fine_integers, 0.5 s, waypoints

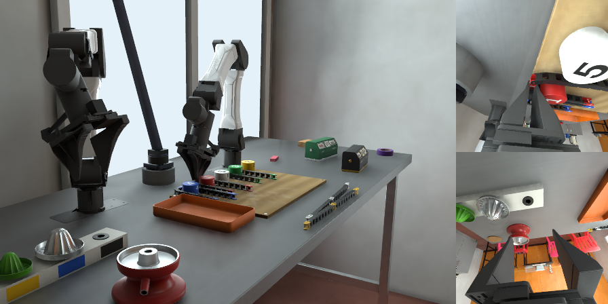R 262 -448 153, 48 7 -87, -16 99 -1, 75. L 141 16 17, 3 -43 -90, 100 10 -1, 9. Camera 1040 -1027 388, -59 78 -20, 80 60 1
26204,-44781,15347,-2103,26260,432,7500,14141,1606,1719,18713,20682,-4312,913

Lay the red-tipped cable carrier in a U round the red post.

26204,-44770,15324,-2103,26261,434,7500,14171,1557,1490,18717,20589,-4122,0
